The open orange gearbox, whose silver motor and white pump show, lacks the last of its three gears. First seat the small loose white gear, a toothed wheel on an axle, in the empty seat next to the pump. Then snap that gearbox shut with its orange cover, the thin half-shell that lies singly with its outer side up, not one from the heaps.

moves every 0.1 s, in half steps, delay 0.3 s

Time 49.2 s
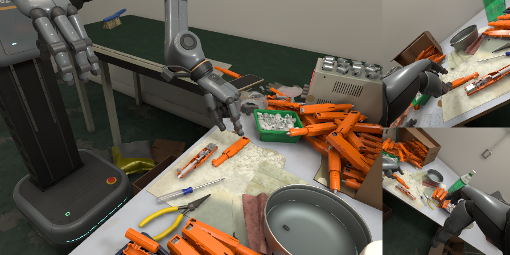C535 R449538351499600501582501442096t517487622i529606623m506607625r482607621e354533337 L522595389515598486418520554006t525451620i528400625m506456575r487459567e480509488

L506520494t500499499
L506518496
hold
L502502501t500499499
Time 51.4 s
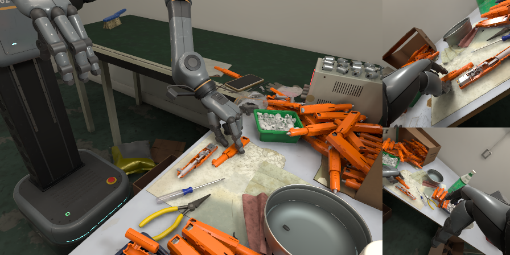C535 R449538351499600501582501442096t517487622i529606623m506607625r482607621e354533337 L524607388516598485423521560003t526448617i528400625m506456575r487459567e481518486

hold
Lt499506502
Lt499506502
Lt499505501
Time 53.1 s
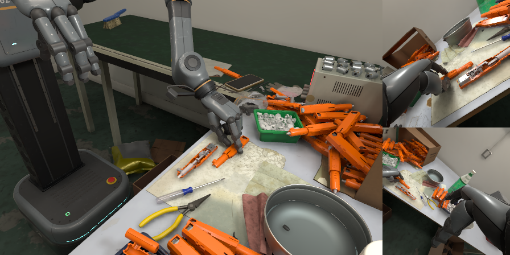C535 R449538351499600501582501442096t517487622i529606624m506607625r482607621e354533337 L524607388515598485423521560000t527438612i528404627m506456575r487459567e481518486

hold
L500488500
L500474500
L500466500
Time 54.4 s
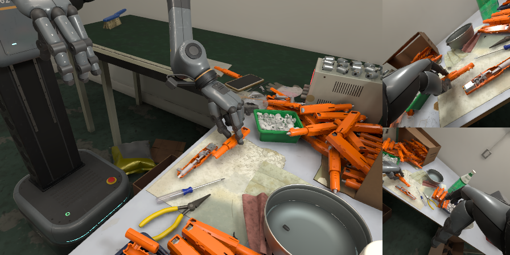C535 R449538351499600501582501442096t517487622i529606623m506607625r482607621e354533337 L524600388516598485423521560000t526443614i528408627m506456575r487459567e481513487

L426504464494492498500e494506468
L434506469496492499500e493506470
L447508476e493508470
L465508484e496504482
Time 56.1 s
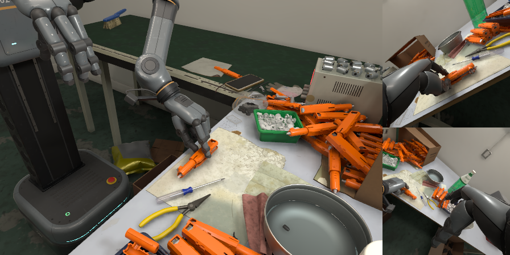C535 R449538351499600501582501442096t517487622i529606624m506607625r482607621e354533337 L502604378519597482418526551000t526443614i528408627m506456575r487459567e479516477

L500500500
hold
L500500500
hold
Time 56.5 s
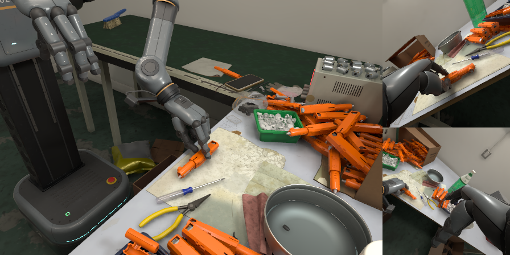C535 R449538351499600501582501442096t517487622i529606624m506607625r482607621e354533337 L502604378519596481418526551000t527442614i528408627m506456575r487459567e479517477

hold
Lt500500499
Lt500502500
L497500501502498501500t499503501
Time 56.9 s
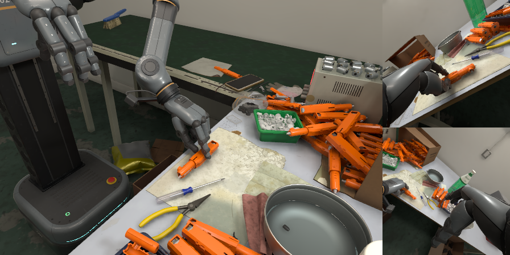C535 R449538351499600501582501442096t517487622i529606624m506607625r482607621e354533337 L502604378519596481418526551000t526442614i528408627m506456575r487459567e479517477

L497502501t500502500
L496502501500498500500t500500499
L497504501500496500500t501497499
hold
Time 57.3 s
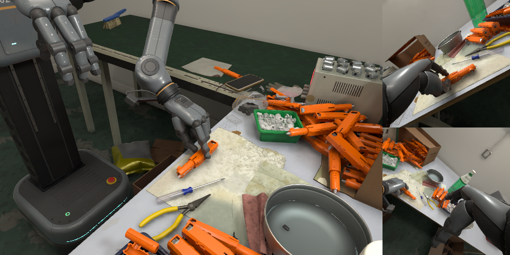C535 R449538351499600501582501442096t517487622i529606624m506607625r482607621e354533337 L502604378519597482418525551000t526445615i527410628m506456575r487459567e479517477

L500502500
Lt502489494
Lt502489494
Lt499510506i500504501
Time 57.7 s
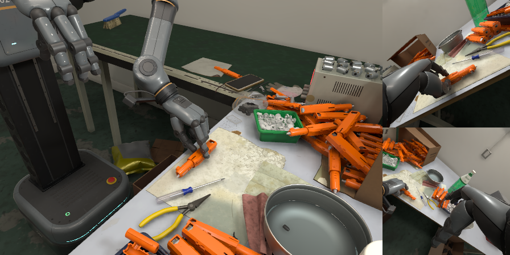C535 R449538351499600501582501442096t517487622i529606624m506607625r482607621e354533337 L502604378519596482417526549000t526444614i527410628m506456575r487459567e479517477

Lt498518509i500499500
hold
Lt498513505i501493499
Lt499504500i501492498
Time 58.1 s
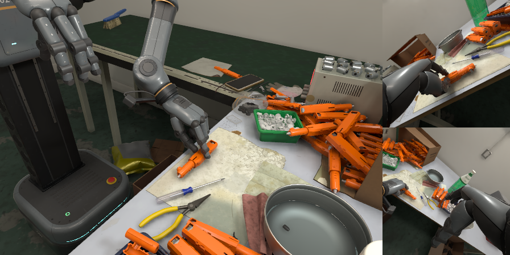C535 R449538351499600501582501442096t517487622i529606623m506607625r482607621e354533337 L502604378519597482417526549000t526445616i528409628m506456575r487459567e479517477

Lt500499499i501492498
Lt501495498i501493498
Li501494498
Lt500497500i500494498
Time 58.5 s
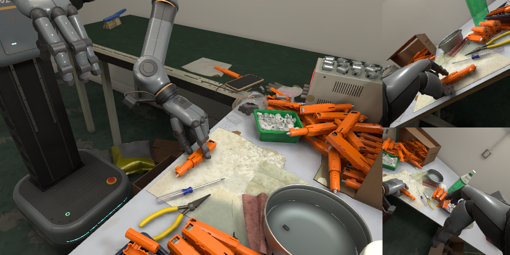C535 R449538351499600501582501442096t517487622i529606624m506607625r482607621e354533337 L502604378519597483417525549012t524460622i528404627m506456575r487459567e479517477

Li501495498
hold
Li500496498
hold
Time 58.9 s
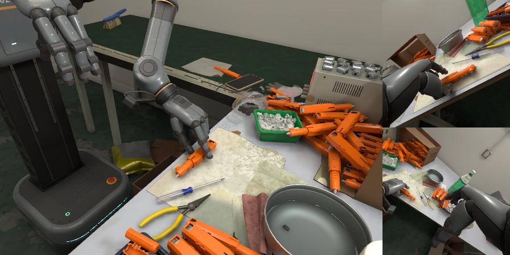C535 R449538351499600501582501442096t517487622i529606623m506607625r482607621e354533337 L502604378519597483417525549010t525455621i528399625m506456575r487459567e479517476

L500496500i500494498
L500482500
L501472496500502500500
L504470493499506497500
L508472490499510496500
L513476486501518492500
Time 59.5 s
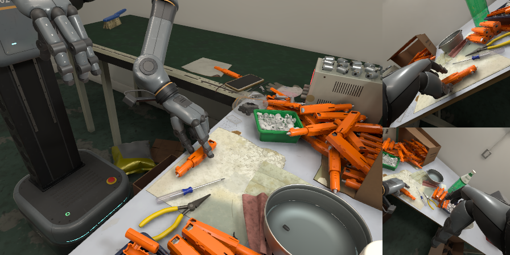C535 R449538351499600501582501442096t517487622i529606624m506607625r482607621e354533337 L502602378519597483417525550012t525455621i529396624m506456575r487459567e479515477

L517478480499524489500e500490506
L518480479498526489500e501494504
L515482482499522491500
L507492492499512496500
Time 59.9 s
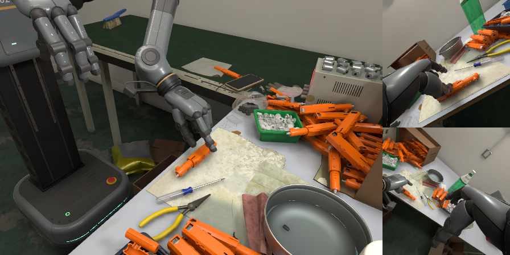C535 R449538351499600501582501442096t517487622i529606623m506607625r482607621e354533337 L504597375521596481422528556012t525455621i529396624m506456575r487459567e479514479

L503498497
hold
hold
Lt501499500i500497499
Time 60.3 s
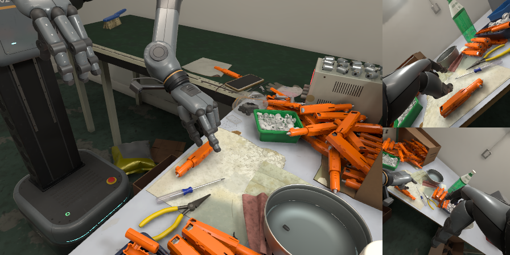C535 R449538351499600501582501442096t517487622i529606624m506607625r482607621e354533337 L507593372524594477434534567012t525455621i529395624m506456575r487459567e479513479

Lt517493497i501494498m500500509r500500503
Lt534479486i502478488m500483537r500497522
Lt538465472i503472482m500436549r498465550
Lt522456462i503472479m500402523r493414539
Lt498460465m500408489r492405509
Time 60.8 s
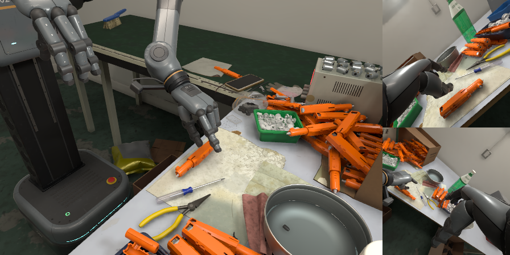C535 R449538351499600501582501442096t517487622i529606623m506607625r482607621e354533337 L507593371524594476434534567012t529453621i529393623m506457577r487460567e479513479

Li501490490r494433484
Lt495492494m500489492
Lt499504504i499507506m500513509r499494494
Lt497518511i496539522m500554521r503528515
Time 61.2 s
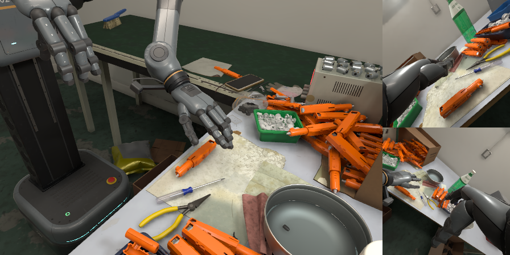C535 R449538351499600501582501442096t517487622i529606624m506607625r482607621e354533337 L507593371524594476434534567026t564403578i532364605m506356611r480373611e479513479

Lt486531512i492572522m500591496r507577509
Lt474542505i493572511m500586465r508594473
Lt471540497m500550451r505567453
Lt477528493m500515467r501525457
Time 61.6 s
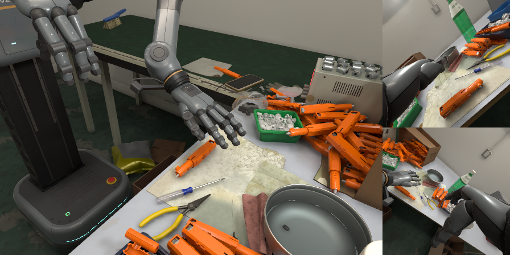C535 R449538351499600501582501442096t517487622i529606624m506607625r482607621e354533337 L507593371524594476434534567004t558408583i530388621m506386624r480376612e479513479

Lt488513495i500504499m500501489
Lt492506495i500497500m500501496r500500493
L500502500t490506496i500495502
L497512501500502500500t491505493m500501499
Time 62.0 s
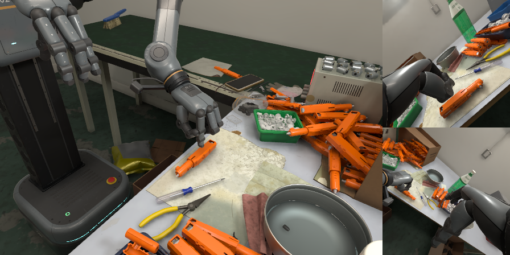C535 R449538351499600501582501442096t517487622i529606624m506607625r482607621e354533337 L507593371524594476434534567000t535450587i523459621m506456577r487460571e479513479

L497522503t491507496i501489505
L497526503500504500500t492505493i501490504
L497524503t493506495
L497514501t493506494i501486507
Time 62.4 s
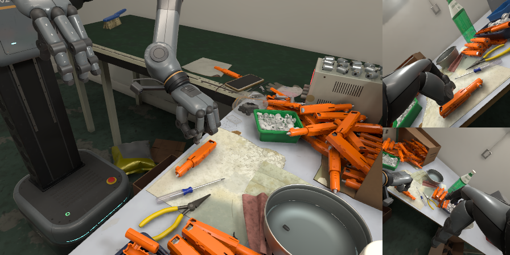C535 R449538351499600501582501442096t517487622i529606623m506607625r482607621e354533337 L507595372524594476434534567000t535453587i522466618m506456575r487460567e479515480

Lt493507495i501483509
Lt494507494i501484508
Lt494507495
L501500498t494507495i501482509
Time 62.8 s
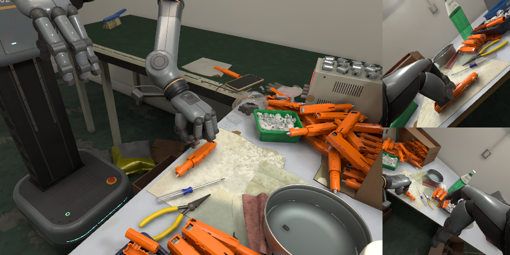C535 R449538351499600501582501442096t517487622i529606623m506607625r482607621e354533337 L506599372523594476435534568000t535454586i522471614m506456575r487460567e480518480

L504500493
L508502488t494507495
L511504487i501483509
L510504491i502481510
L504502495
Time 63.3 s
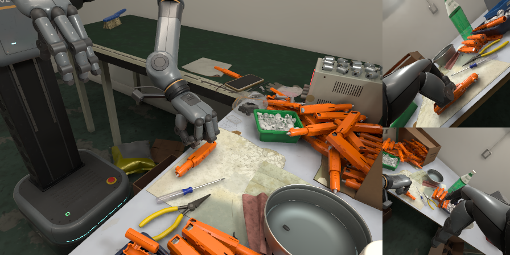C535 R449538351499600501582501442096t517487622i529606624m506607625r482607621e354533337 L507599371523594476435534569000t535455586i522472613m506456575r487460567e480518479

Li501482510
Li502480511
Lt494506495i502481510
L500502500i501483509
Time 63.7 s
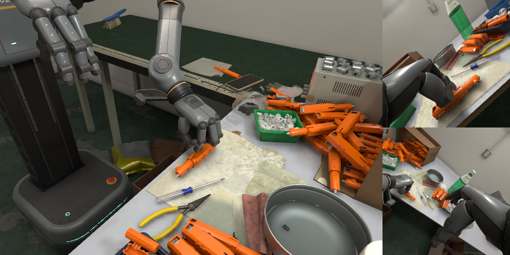C535 R449538351499600501582501442096t517487622i529606624m506607625r482607621e354533337 L508600369523594476435534568000t535456585i522472613m506456575r487460567e479519477

L502508501i501482510
L502516501t496503496i501487506
L502518501t498501498i500495502e498506493
L503516499t498500498i500497501e498506493
L501506498t498500498i500499501
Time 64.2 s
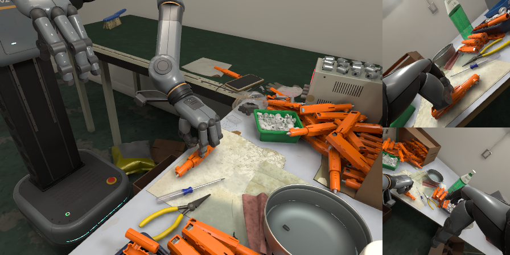C535 R449538351499600501582501442096t517487622i529606623m506607625r482607621e354533337 L508601369523594476435534568000t530459582i523455622m506456575r487460567e479520477

Lt497499498
Lt498499499i500501500
Lt498498499i500503499
L500496500
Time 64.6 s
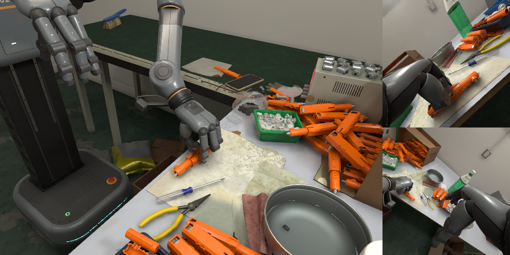C535 R449538351499600501582501442096t517487622i529606624m506607625r482607621e354533337 L508604369523594476435534568000t527459582i524451624m506456575r487460567e479521476

L501486498t499499499
L500478500t499499499
L497478503
L495484509t499499499i500501500
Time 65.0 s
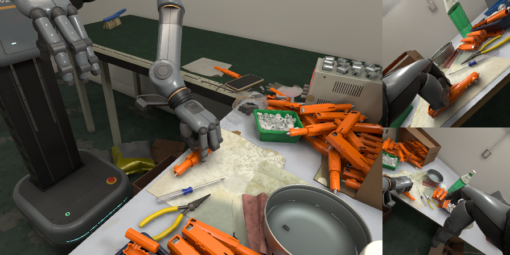C535 R449538351499600501582501442096t517487622i529606624m506607625r482607621e354533337 L509602369523594476435534568000t525457581i523454623m506456575r487460567e479521477

L490490511
L487494514500502500500i500499500
L483498518t500499500
L483500518
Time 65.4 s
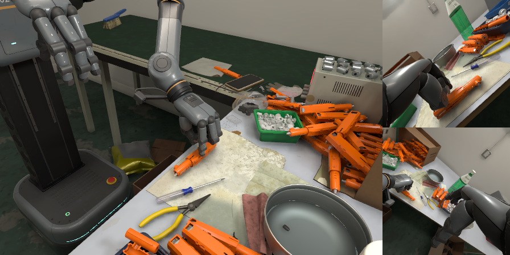C535 R449538351499600501582501442096t517487622i529606624m506607625r482607621e354533337 L508599370523594476435534568000t524457581i523454623m506456575r487460567e479518478

Li500499500
L497500503
L500500500e497492495
hold
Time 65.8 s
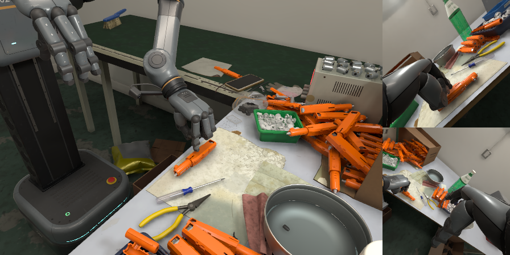C535 R449538351499600501582501442096t517487622i529606624m506607625r482607621e354533337 L504598374523594475436534569000t524457581i523453624m506456575r487460567e480517482

hold
L500508500
L502516501502502501500
L502518501
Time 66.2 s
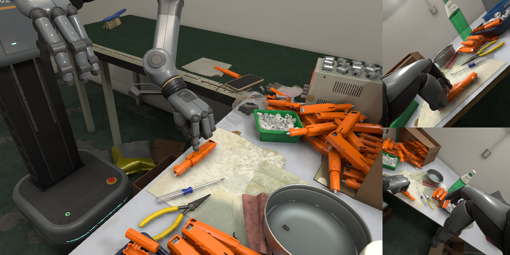C535 R449538351499600501582501442096t517487622i529606624m506607625r482607621e354533337 L504598374523594476436534569000t524457581i523453624m506456575r487460567e480516481

L502516501
L501520503i500498501
L502526501
L502528501
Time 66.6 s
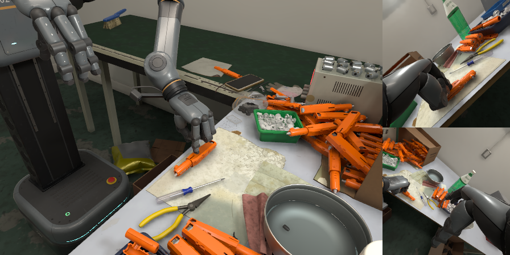C535 R449538351499600500582501442096t517487622i529606623m506607625r482607621e354533337 L505600374523594476437534570000t524457581i523453624m506456575r487460567e480518481

Li500499500
Li500501500
Li500501500
Li500499500
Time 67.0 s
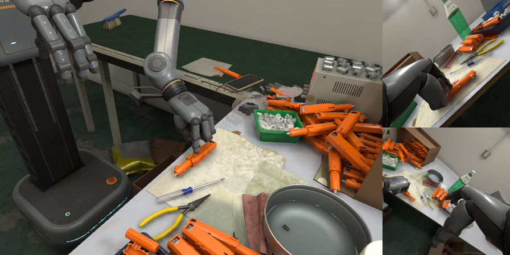C535 R449538351500600500582500442096t517487622i529606623m506607625r482607621e354533337 L504600374524594475437535569000t524456581i524452624m506456575r487460567e480519481

L501532503i500500499
L503538503i500499500
L504540501i500498501
hold
Li500498501
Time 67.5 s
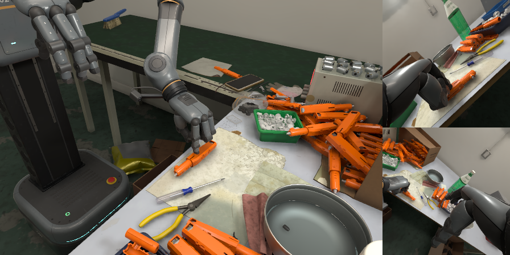C535 R449538351500600500582500442096t517487622i529606624m506607625r482607621e354533337 L505601374524594474437535569000t524457581i523453624m506456575r487460567e480520481

Li500499500
L501540503506500502500
hold
L501542503i500498501
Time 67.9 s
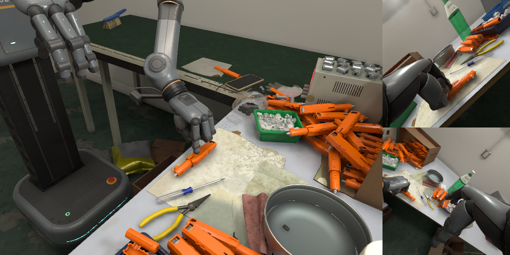C535 R448538351500600500582500442096t517487622i529606624m506607625r482607621e354533337 L505600374524593474437536569000t524456581i523453624m506456575r487460567e480520481

Li500497501
Li500498501
Li500501500
Li500501500
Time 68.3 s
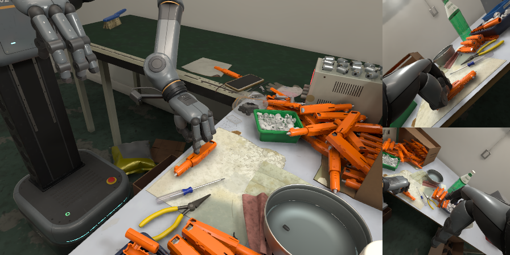C535 R449538351500600500582500442096t517487622i529606624m506607625r482607621e354533337 L505600373524593473437536569000t524456581i524453624m506456575r487460567e481520481

L504538501
L502520501
L501498503e497480497
L501474504e497468503
L497452508i500502499e496456511
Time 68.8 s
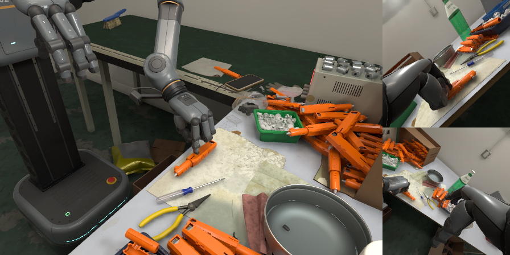C535 R449538351500600500582500442096t517487622i529606623m506607625r482607621e354533337 L504600374524594474437535569000t524456581i524452624m506456575r487460567e481520482

L489440521i500501500e497452527
L483442538e499454542
L478446554e497452558
L474444565e493452570
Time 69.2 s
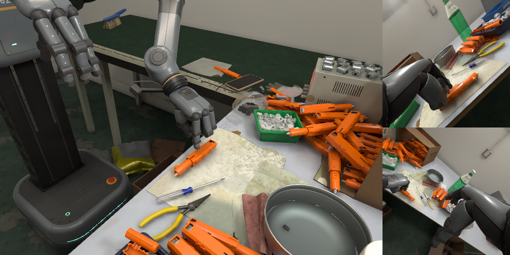C535 R449538350499600501582501442096t517487622i529606623m506607625r482607621e354533337 L504593375523594476437533570000t524456581i523453624m506456575r487460567e480511485

L470442570e489454576
L471444568e485460575
L481466544e488474549
L493490515
